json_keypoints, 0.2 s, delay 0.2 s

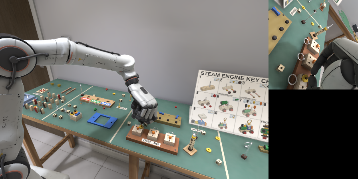R 413 -376 72, -25 10 -96, -30 -95 -2, 0, tips 24 51 156, 26 78 158, 9 64 89, -14 61 79, -32 60 72. Camera -124 -455 530, 87 19 -45, 23 -97 2
{"arm": {"points": [443.2, -388.3, 187.7, 416.2, -366.5, 72.4, 410.1, -385.5, 71.9], "thumb": [24.3, 51.4, 155.7], "index": [26.3, 78.3, 158.0], "middle": [9.1, 64.0, 88.8], "ring": [-14.3, 61.2, 79.1], "little": [-31.8, 60.1, 71.7]}}

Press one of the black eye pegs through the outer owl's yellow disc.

{"arm": {"points": [440.5, -390.4, 182.5, 415.1, -367.4, 67.0, 409.1, -386.5, 66.3], "thumb": [25.3, 60.0, 151.7], "index": [27.5, 71.3, 154.0], "middle": [9.1, 63.2, 89.4], "ring": [-14.7, 61.1, 78.9], "little": [-31.0, 59.5, 72.1]}}
